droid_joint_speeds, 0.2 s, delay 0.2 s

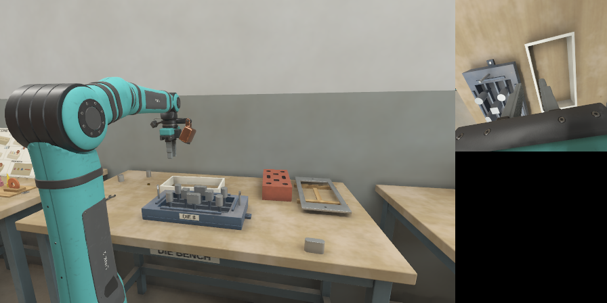R joints -11 -6 98 0 88 94, 583 98 187, 0 0 -100, 99 12 0, 29. Camera -264 -402 408, 94 27 -21, 28 -96 -1

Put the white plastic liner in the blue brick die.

[0.16, -0.01, 0.25, 0.00, -0.24, -0.16, 0.73]
